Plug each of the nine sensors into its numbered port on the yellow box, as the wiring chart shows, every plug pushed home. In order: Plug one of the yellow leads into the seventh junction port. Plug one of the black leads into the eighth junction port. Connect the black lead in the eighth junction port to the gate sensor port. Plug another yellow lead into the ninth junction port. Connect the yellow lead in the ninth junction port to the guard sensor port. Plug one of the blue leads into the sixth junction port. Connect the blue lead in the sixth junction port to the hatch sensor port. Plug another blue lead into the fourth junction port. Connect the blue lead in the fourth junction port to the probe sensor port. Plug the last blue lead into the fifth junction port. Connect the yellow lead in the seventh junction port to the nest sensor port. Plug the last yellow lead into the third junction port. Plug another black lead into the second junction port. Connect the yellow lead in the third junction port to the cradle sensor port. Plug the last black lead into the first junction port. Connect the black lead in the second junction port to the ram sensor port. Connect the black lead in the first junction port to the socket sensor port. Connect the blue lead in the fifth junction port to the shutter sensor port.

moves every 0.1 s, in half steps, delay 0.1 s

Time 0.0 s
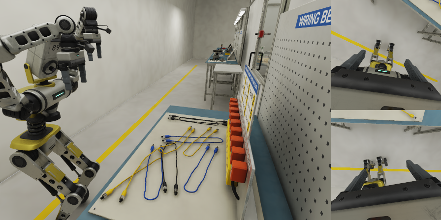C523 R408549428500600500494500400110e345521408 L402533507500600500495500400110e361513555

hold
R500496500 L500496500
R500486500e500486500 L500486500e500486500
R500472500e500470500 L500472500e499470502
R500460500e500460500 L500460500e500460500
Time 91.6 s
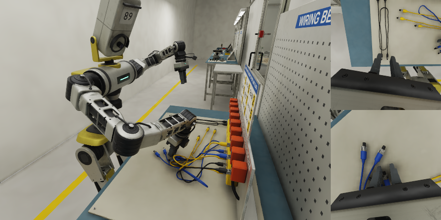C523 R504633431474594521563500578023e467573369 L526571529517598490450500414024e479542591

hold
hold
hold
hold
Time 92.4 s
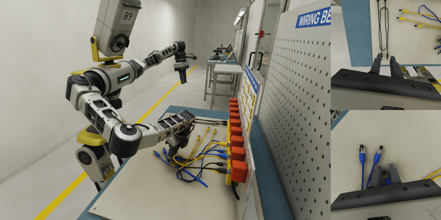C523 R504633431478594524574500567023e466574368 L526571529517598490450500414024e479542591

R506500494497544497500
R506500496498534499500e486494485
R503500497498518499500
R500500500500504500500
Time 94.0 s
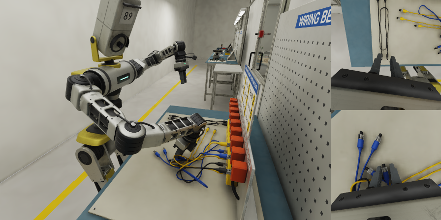C523 R510633426470592526564499577023e469573371 L526571529517598490450500414024e479542591

hold
hold
R502502501500500500477
hold
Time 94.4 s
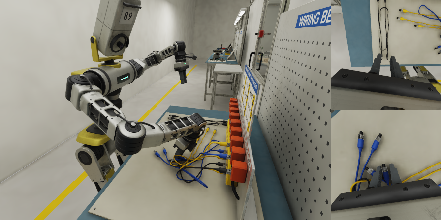C523 R510633426470592526564500577023e469573371 L526571529517598490450500414024e479542591

hold
hold
R497502501498498499500
R484502503498492499500
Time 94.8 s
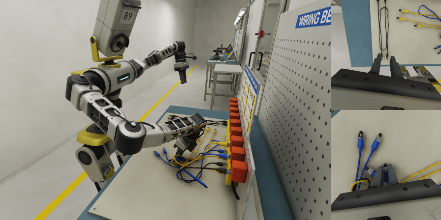C523 R510633426470592525564500577014e469573371 L526571529517598490450500414024e479542591

R471500505500484500500
R465500505500480500500
R469500505500482500514
R482498505500488500507
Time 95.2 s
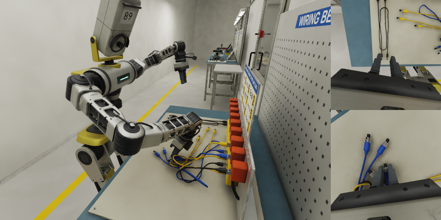C523 R505633427468592521555500584014e468573370 L526571529517598490450500414024e479542591

hold
hold
R505500497
R517502487
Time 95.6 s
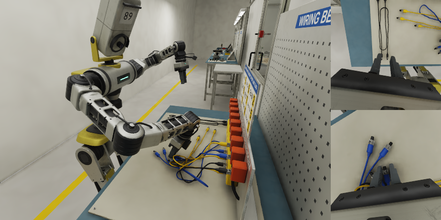C523 R504633427467592520551500586021e468573369 L526571529517598490450500414024e479542591

R528502480
R519502487
hold
R501502498
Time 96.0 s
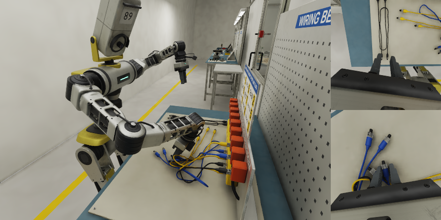C523 R507633425467592520552500586021e469573370 L526571529517598490450500414024e479542591

hold
hold
hold
R506502496500496500500
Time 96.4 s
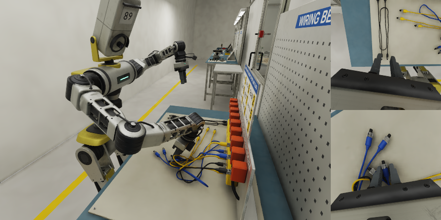C523 R507633425467592520552500586021e469573370 L526571529517598490450500414024e479542591

R511502493500494500479
R508502494500494500500
hold
R503502499500500500500
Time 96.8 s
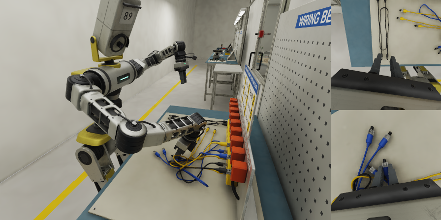C523 R508633424466592519548500588014e470573371 L526571529517598490450500414024e479542591

hold
hold
R500502500
hold
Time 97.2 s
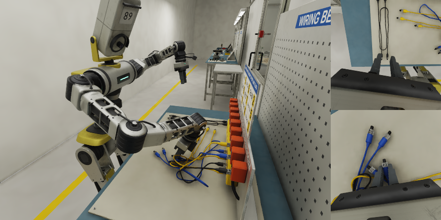C523 R509633424466592519549500587014e470573371 L526571529517598490450500414024e479542591

hold
hold
hold
R500498500
R500472500e504480495
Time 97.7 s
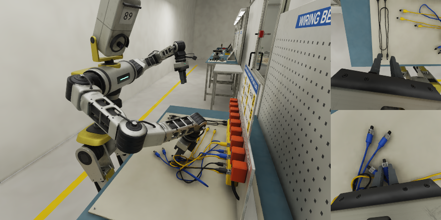C523 R509633424466592519549500587014e470573371 L526571529517598490450500414024e479542591

R500438500
R500404500
R500382500
R500372500
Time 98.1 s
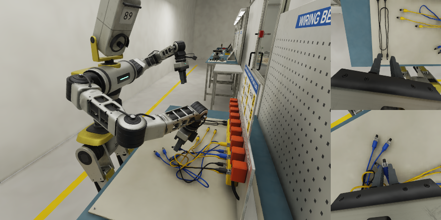C523 R509617424466592519549500587014e470567369 L526571529517598490450500414024e479542591

R501376503499504502500e508432494
R513402511499526502500e506432496
R528434518501552503500e501452496
R539468521504572501500e497484495
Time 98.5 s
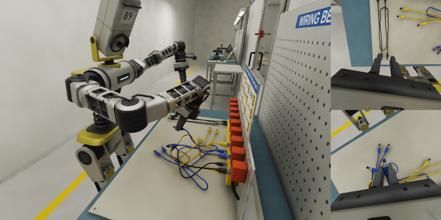C523 R512593426470592525565500576014e472551368 L526571529517598490450500414024e479542591

R547492524504582501500e492498491
R549502522504584501500e490512491
R550502521502584501500
R550502521503586499500
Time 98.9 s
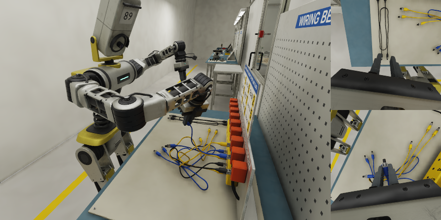C523 R522592431490591540597500524014e470553366 L526571529517598490450500414024e479542591

R550500521503586499500
R548504520504586499500
R551506517503586499500e500490500
R550508514503586499500e510486509
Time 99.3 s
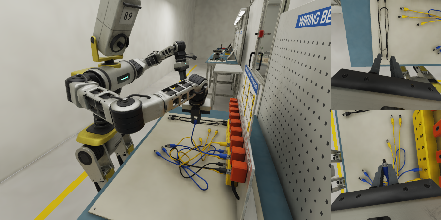C523 R531593434514590541595500468014e470553366 L526571529517598490450500414024e479542591

R550506514503584499500e517484518
R548506514503584499500e525482527
R547504511503586497500
R545504510503586497500
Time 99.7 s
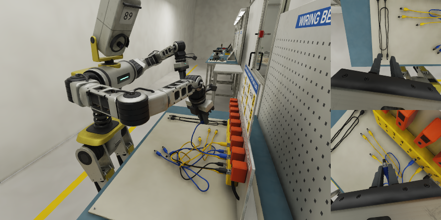C523 R542594437536590525558500418014e473549369 L526571529517598490450500414024e479542591

R545504510501586498500
R543504510501586498500
R539510509501584496500
R532544506501568496500e531512565
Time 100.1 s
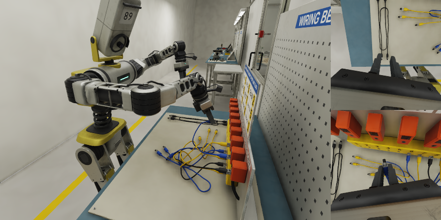C523 R552595440546589499498500400014e481547381 L526571529517598490450500414024e479542591

R522580503501546498500e521532551
R517592499500524500500e509544530
R518586495e504544520
R526568492
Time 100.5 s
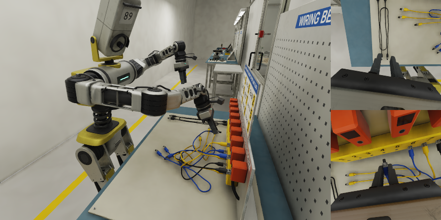C523 R557611440544588485469500405014e486553393 L526571529517598490450500414024e479542591

R533548490
R521526494
R507508498
R500498500501500498500
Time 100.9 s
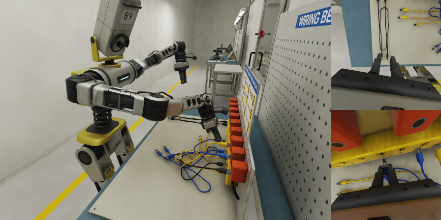C523 R562620438544588485469500405014e487559397 L526571529517598490450500414024e479542591

R500498500
hold
hold
R507500498
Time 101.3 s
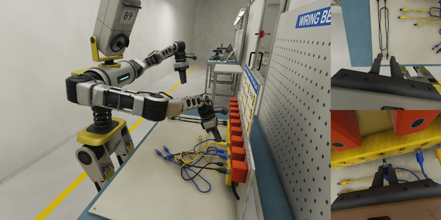C523 R562620438545588485469500405014e486559396 L526571529517598490450500414024e479542591

R512500495
R516500495
R518500495
R521498492
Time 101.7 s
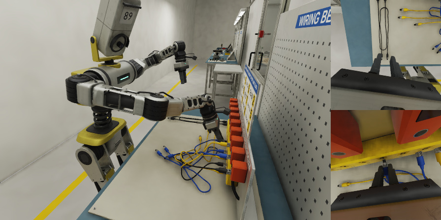C523 R564620438544588486469500405014e487559398 L526571529517598490450500414024e479542591

R524498491
R524500491
R519500494
hold
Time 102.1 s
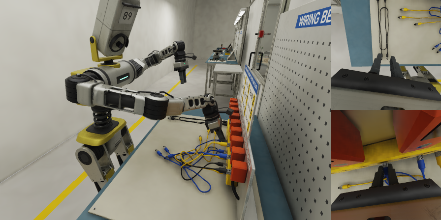C523 R566620437543589486469500405014e487560400 L525571529517598490450500414024e479542591

hold
R516500495499500496508
R515500494
hold
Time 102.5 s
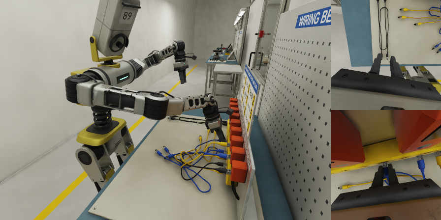C523 R566620437543589486469500405015e487560400 L526571529517598490450500414024e479542591

hold
R511500497499500496500
hold
R509500497
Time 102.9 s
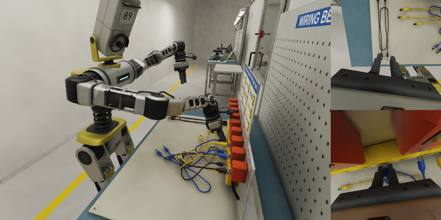C523 R567620437544589485469500405015e487560400 L526571529517598490450500414024e479542591

hold
hold
hold
hold
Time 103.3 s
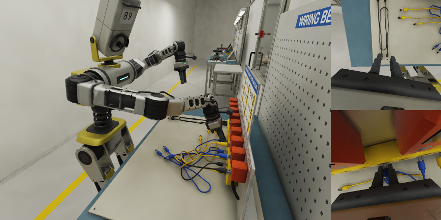C523 R567620437544589485469500405014e487560400 L526571529517598490450500414024e479542591

R509500497
hold
R504500499
R498500499
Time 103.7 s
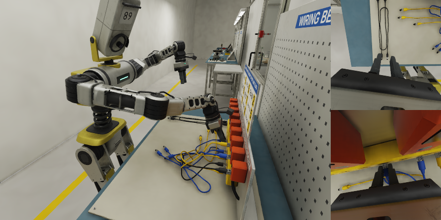C523 R567620437544589485469500405014e487560400 L526571529517598490450500414024e479542591

R497500501
R497500501500500500515
R497500501500500500510
hold
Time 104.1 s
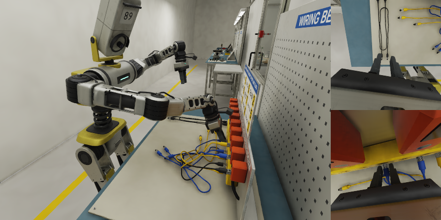C523 R566620437545588485469500405030e487560399 L526571529517598490450500414024e479542591

hold
R498498499
R491478501500498500500
R482454505500494500500e497468476
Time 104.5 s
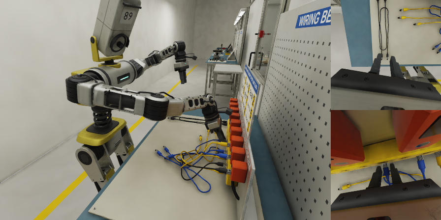C523 R565618437545588486469500405024e487559398 L526571529517598490450500414024e479542591

R468446502500472500500
R455450496499444502500
R449452490499426502500
R445452488499418502500
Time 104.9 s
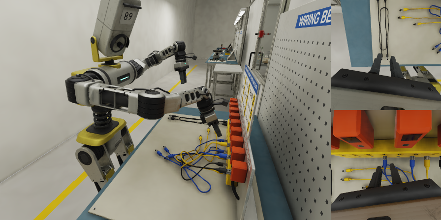C523 R557607436547588502504500400024e482553383 L526571529517598490450500414024e479542591

R442450490499416502500
R442446492499416502500e456478435
R440450489499416502500
R439456488499416502500
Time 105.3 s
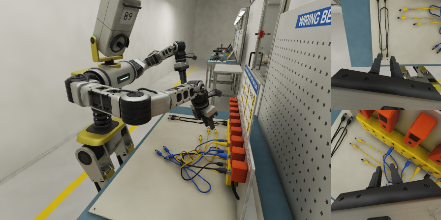C523 R544596434537589528561499421024e472549369 L526571529517598490450500414024e479542591

R437472488499416504500
R437486486497416501500
R438498484497416501500
R436504483499418502500
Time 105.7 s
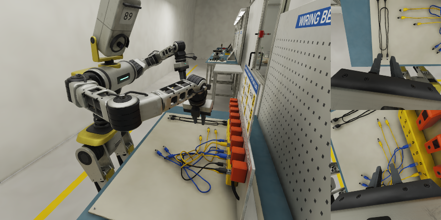C523 R532592431517590541593499464024e468550364 L526571529517598490450500414024e479542591

R437512481499418502500e492512493
R435518479497418501500e495510496
R436524477497418501500e498512499
R438530478498416499500e501516503
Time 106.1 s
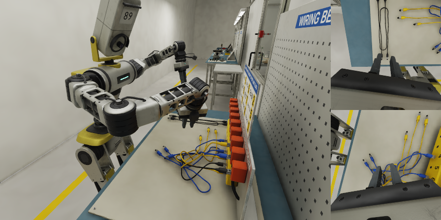C523 R516595426486590541595500532024e466554362 L526571529517598490450500414024e479542591

R438540476498416499500e501514503
R440546476498418499500
R448542479498430499500
R459534483498444499500
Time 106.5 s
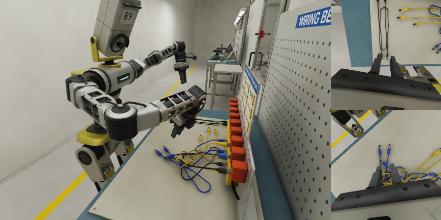C523 R505603422468591528565500576024e466556362 L526571529517598490450500414024e479542591

R477520488500466500500
R491508495
hold
hold
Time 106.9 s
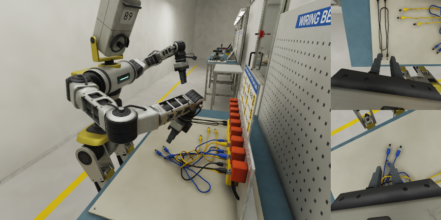C523 R501607420463591521548500588024e466559362 L526571529517598490450500414024e479542591

hold
hold
hold
hold
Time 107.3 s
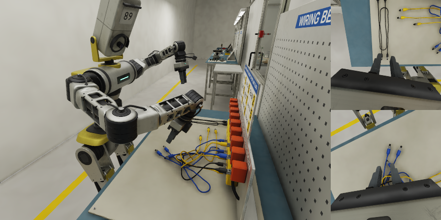C523 R501607420463591521549500587024e466559362 L526571529517598490450500414024e479542591

hold
hold
hold
hold
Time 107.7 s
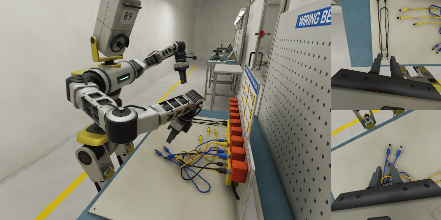C523 R501607420463591521549500587024e466559362 L526571529517598490450500414024e479542591

hold
hold
hold
hold
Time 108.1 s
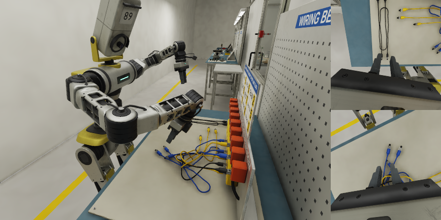C523 R501607420463591521549500587024e466559362 L526571529517598490450500414024e479542591

hold
hold
hold
hold
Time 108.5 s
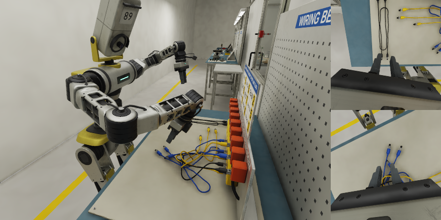C523 R501607420463591521549500587024e466559362 L526571529517598490450500414024e479542591

hold
hold
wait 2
R501512503495486490500
R501524504490470480500
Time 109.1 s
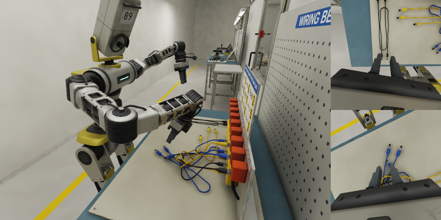C523 R501607420464591520548500588024e466559363 L526571529517598490450500414024e479542591

R501534509487456468500
R503542511488450460500e500498500
R503556511491456463500
R503566509494466473500
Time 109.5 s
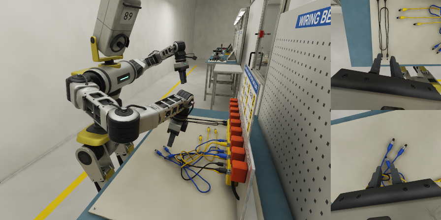C523 R501614422480598504521500598024e466559363 L526571529517598490450500414024e479542591

R503564505499480485500
R501548503
R500536500
R500530500500500500476
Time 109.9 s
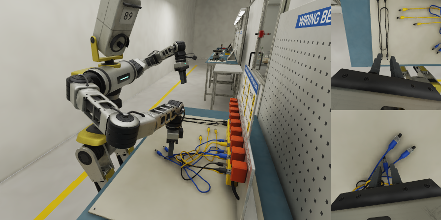C523 R502627423493600500505500600024e465565364 L526571529517598490450500414024e479542591

R500518500
hold
hold
hold
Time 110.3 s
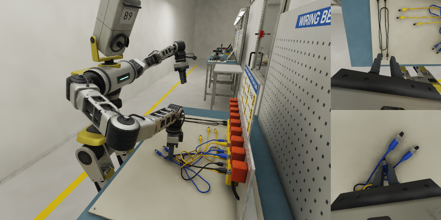C523 R502630423493600500504500600013e465565364 L526571529517598490450500414024e479542591

hold
hold
hold
hold
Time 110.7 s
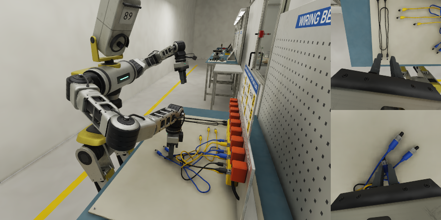C523 R502630423493600500504500600013e465566364 L526571529517598490450500414024e479542591

hold
hold
hold
hold
